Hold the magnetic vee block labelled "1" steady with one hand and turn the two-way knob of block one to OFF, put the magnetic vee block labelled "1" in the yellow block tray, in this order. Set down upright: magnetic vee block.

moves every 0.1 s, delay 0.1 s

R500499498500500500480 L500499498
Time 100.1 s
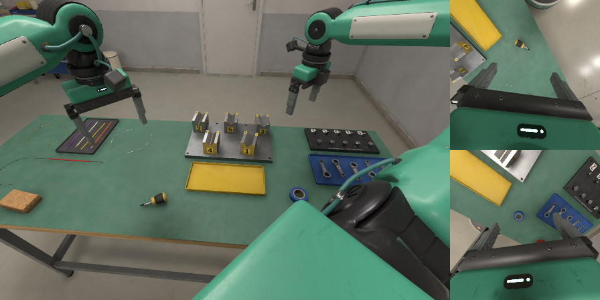C544 R558588391500600500576500565110e621517323 L437577348500600501424500435110e387540270

R498501500500502500500
R494504503500505500500
R487510509500509500500
R480516516500514500500
R474523521500517500500
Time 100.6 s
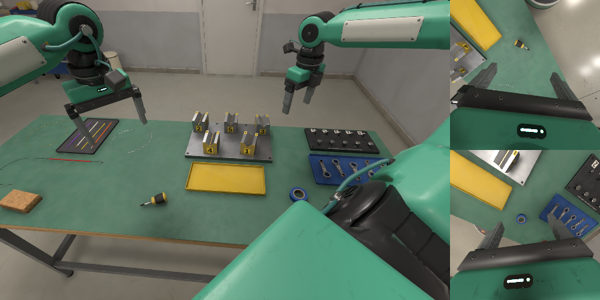C544 R554592395500600500582501557090e619518327 L437577348500600501424500435110e387540271

R470526523501518500500
R470527523501517500500
R472526521501517500500
R473527520501517500500
R473529520501517500500
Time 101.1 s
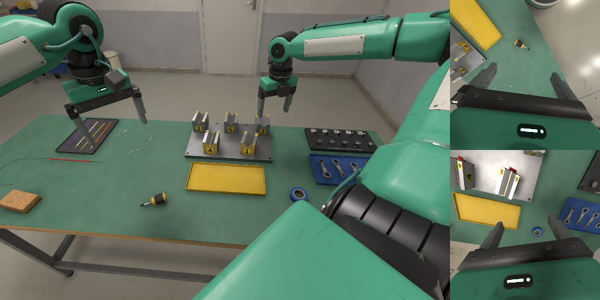C544 R540606407500600499596500528090e608526344 L437577348500600501424500435110e387540270

R473533520501518501500
R474537519501518501500
R478538517501518501500
R483537513501518501500
R488533508501518501500
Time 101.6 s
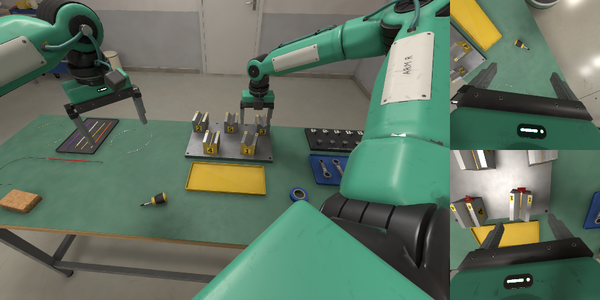C544 R528625417500600499600500495090e588525357 L437577348500600501424500435110e387540270

R493527503501515500500
R496520501501512500500
R498513500501508500500
R499507499501505500500
hold
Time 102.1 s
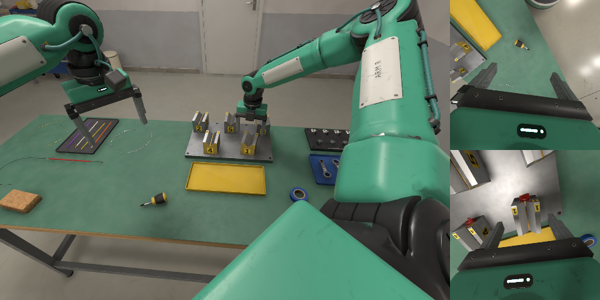C544 R526637419501600499596499473090e579528363 L438577347500600501424500435110e387540270

hold
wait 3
R500497498
R500497497
hold
hold
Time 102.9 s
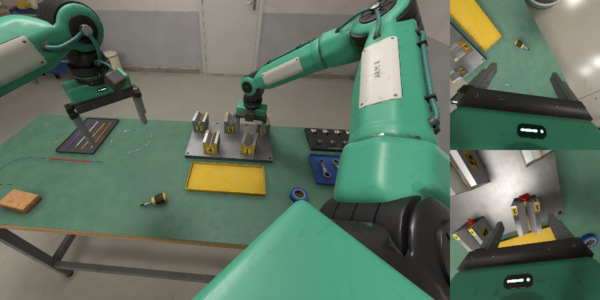C544 R525637419500600500596500472090e578528363 L438577348500600501424500435110e387540270

hold
R501507496
R502517494
R503527494500501501500
R501532497e488515509
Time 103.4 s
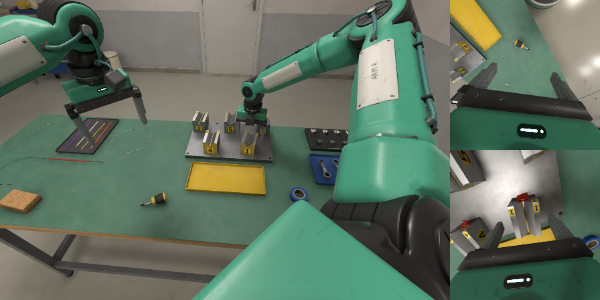C544 R526642418500600500596500472090e578530364 L438577348500600501424500435110e387540270

R501532498
R500526498
R500517498
R500509498
R500503498
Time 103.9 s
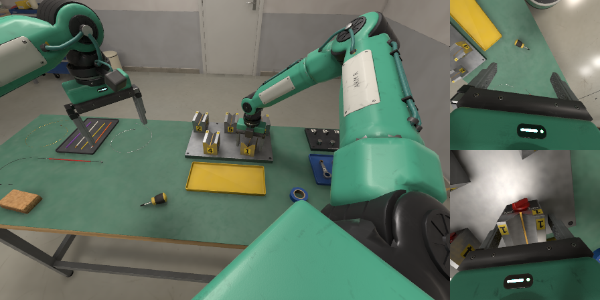C544 R526657417500600500596500471090e573537367 L438577347500600501424500435110e387540270

hold
hold
R500498499500500500460
R500499499500500500460
R500499498501500500460
R500498498501500500460
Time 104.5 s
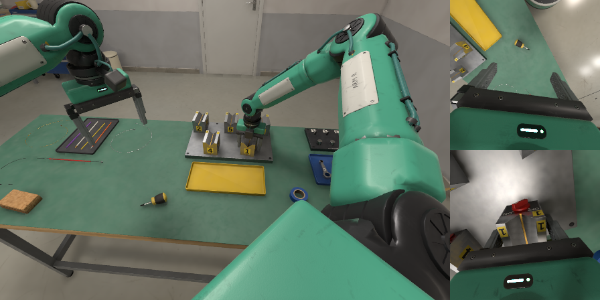C544 R526657417500600500596500471067e573537368 L437577347500600501424500435110e387540270

R499498498500500500490
R500498498500500500490
R500498498500500500490
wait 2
R500495498
R500492498
R500487498
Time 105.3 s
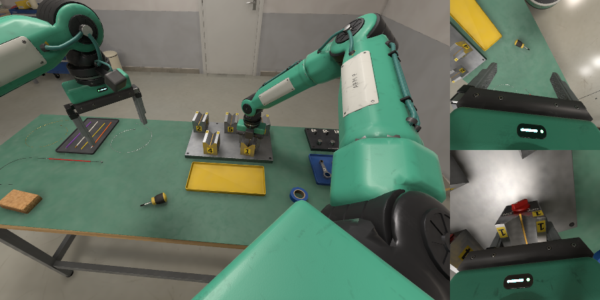C544 R527657417499600500596500471060e573537367 L438577347500600501424500435110e387540269

R499482498
R498478499501500500500
R498478498
R499477498
R499482498
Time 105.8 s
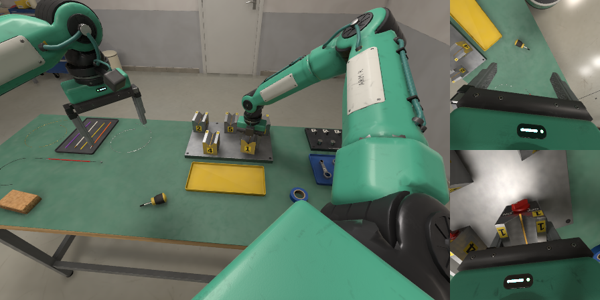C544 R527653416500600500596500471060e575534366 L437577347500600501424500435110e387539269

hold
hold
R499488499500498500500 L500500497500500498500
R499485498500495500500 L501502497500500496500
R499480497501490500500 L503505496500500493500
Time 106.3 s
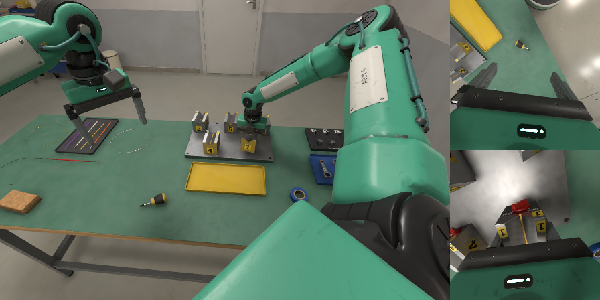C544 R526651416500600499596500473060e576533365 L438577347501600500424501435110e387540268

R499476495501486500500 L505507496500500490500
R499471493500484500500 L507510496500499487500
R499468488500482500500 L508513497499499484489
R498466481500481500500 L509517497499500483500
R496467473500481500500 L510520497499500482478
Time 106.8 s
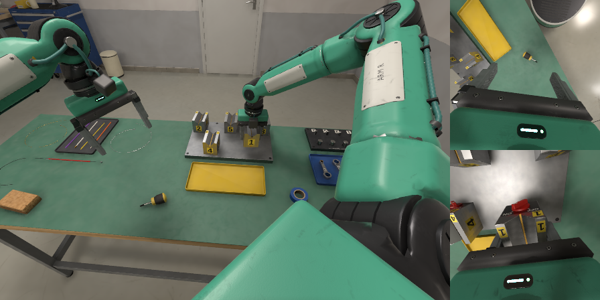C544 R526641413500600500600500501060e581531362 L441583347523597499426517435100e383549267

R493471467500481500500 L510523496499500482500
R491476462500481499500 L510525497499499482489
R488482460500482499500e502491495 L510526497499499483500
R487486459500482500500e499491496 L509526497499500483489
R486489459499481500500 L509526498499500482500
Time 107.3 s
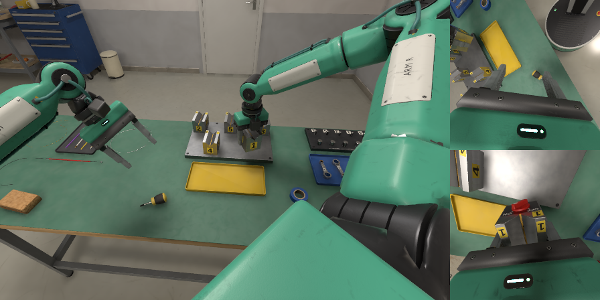C544 R521632397500600500594500535060e589526357 L446596347552585497435538434066e380568265

R484491460499481500500 L509526498499499482488
R482493461500481500500 L509525498500499483500
R481494461500481500500 L509525497500500483489
R480494461500481500500 L509526497499500483500
R479495462500481500500 L509525498499500482488
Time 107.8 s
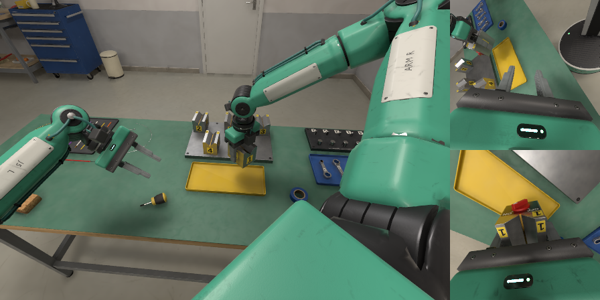C544 R511632375500600500574500568060e585521357 L451612347578562496452556433042e382592260

R477495464500481500500 L509525498499499482500
R476495465500481499500 L509524498499499483495
R474495467500481500500 L509522498499500483500
R474495468500481500500 L509520498499500483500
R476495471500481500500 L510517497499499483500
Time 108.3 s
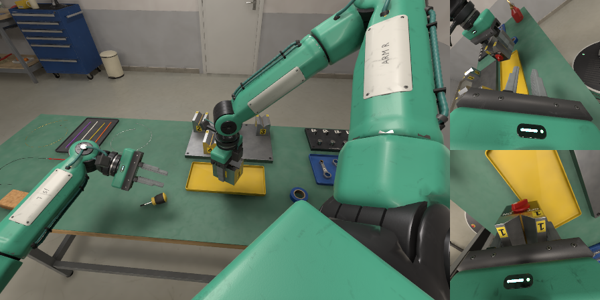C544 R500633360500600500549500587060e573518360 L456624348593537495470566431025e388606258

R478495474500482500500 L510513497499499483500
R480495477500482500500 L510510498499500484500
R483494481500482500500 L510507498499500485500
R486493485500484500500 L509504497500500488500
R489493489500486500500 L508502497500499490500
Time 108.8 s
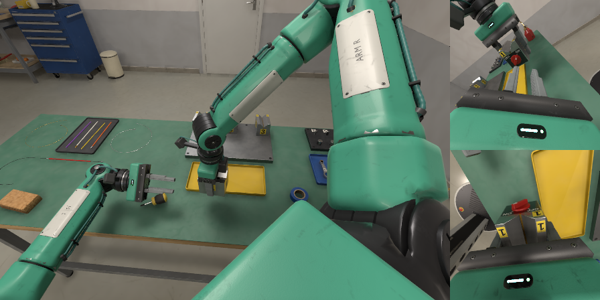C544 R490634349500600500517500599060e557516363 L461631348600509495490570429025e399619257

R493493492500490500500 L506500498500499493500
R496492494500495500500e501505502 L504500498500500496500
R498492496500498500500 L502498498
hold
hold
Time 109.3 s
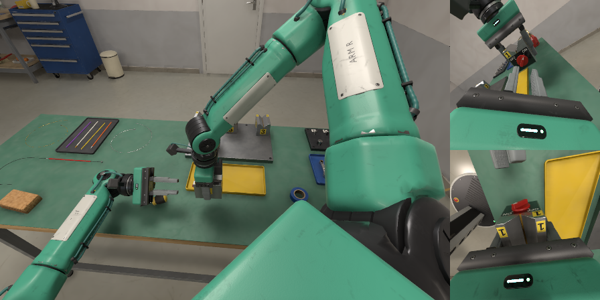C544 R487635347500600500505500600060e553517364 L463631348600500495497571429025e403622256

hold
L499498497500500500500
hold
L504497498
L511495499501499500500
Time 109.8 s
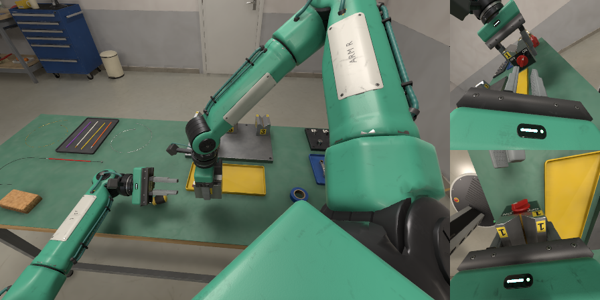C544 R487635347500600500505500600060e553517364 L463631348600500495497571429025e403622256

L519494500501498500500
L523495499501497500500
L522496498501497500500
L518498498
L513498498
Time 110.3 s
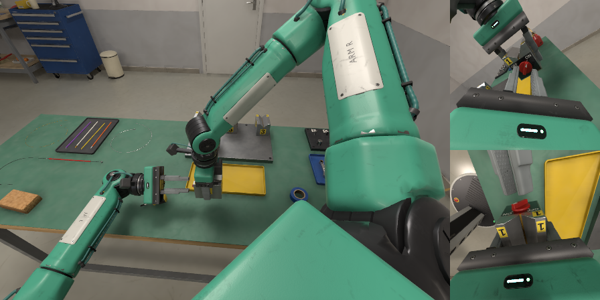C544 R487635347500600500505500600060e553517364 L474630348600500499500572430025e405625255

L509499498
hold
L502498497
L500498497500500500475
hold
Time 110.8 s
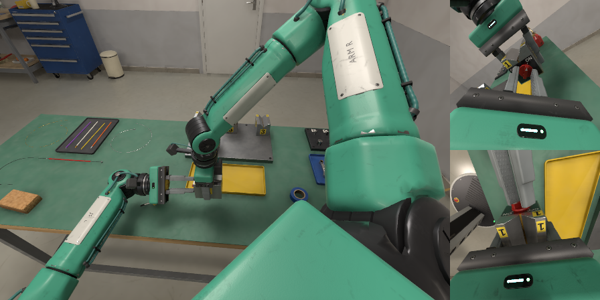C544 R487635347500600500505500600060e553517364 L476630348600500499500572430017e406626256

L500498498
hold
L501498498498500500500
L500498498486500500500
L500498498471500500500
L500498498458500500500
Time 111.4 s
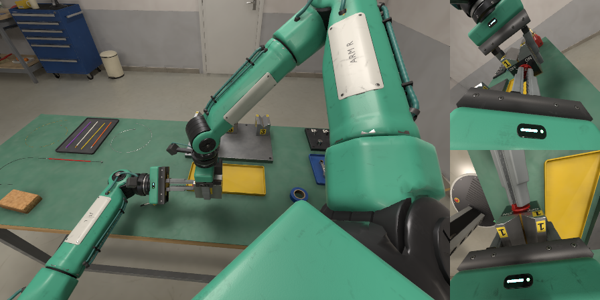C544 R487635347500600500505500600060e554517364 L476630348600500499499566425007e406625256

L500498498450500500500e490488505
L500497498446500500500
L500497498446500500500
L500497498447500500500
L501498498450499500500
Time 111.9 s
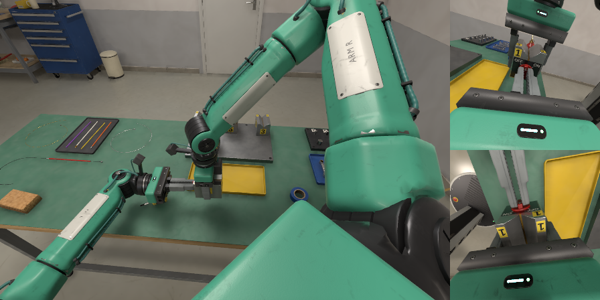C544 R487634347501600501504499600060e553517364 L476630348600501499499474403007e400618258

L500498498458499500500
L500498498468499499517
L500498498482499499500
L500499498
hold
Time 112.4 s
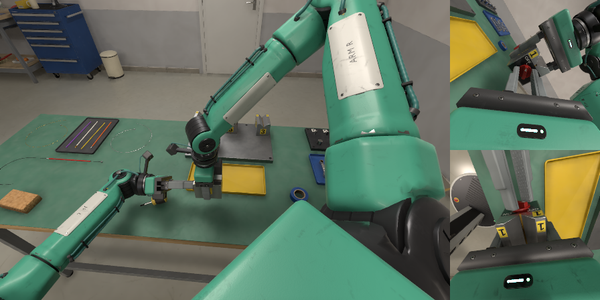C544 R487635347500600500505500600060e553517364 L476630348600500499499425433024e398616259

L498498498501500500531
L490498498
L480498498500500500540
L469499498500500500533
L465499498
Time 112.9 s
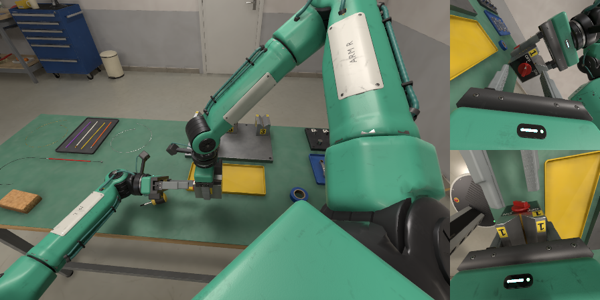C544 R487635347500600500505500600060e553517364 L472629348600500499499425434076e396615258

L476499497
hold
hold
L501498498
R500492499
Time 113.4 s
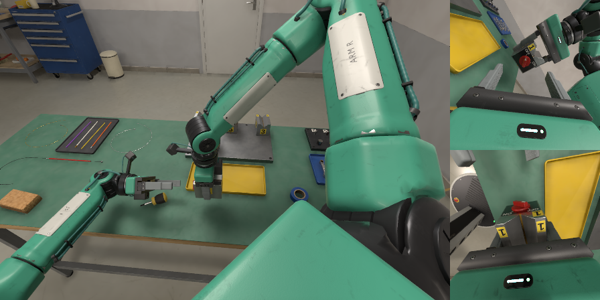C544 R487635347500600500505500600060e554517364 L462630348600500499499425434088e394614257

R500493504
R501494511
R504496522
R506499531501501500500 L501498498
R507503537
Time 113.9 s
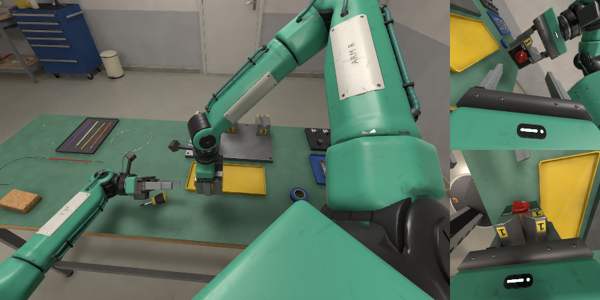C544 R488636354500600500505500600060e558520365 L462630349600500499499425434088e394614257

R506506539500501500500
R505510538
R505515534501501500500
R504519527
R503521519501501500500
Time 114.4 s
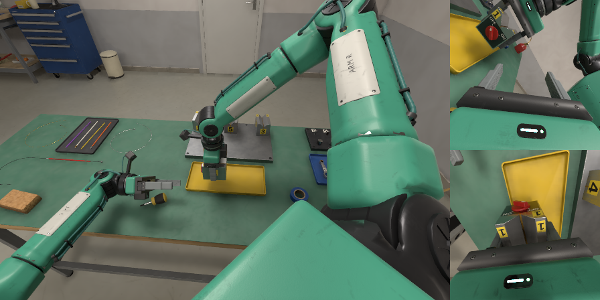C544 R491644372500600500506500600060e560526367 L462630348600500499499425434088e393614257

R501519511
R501514505
R500507500
R500503498e489505502
R499500497e486501501
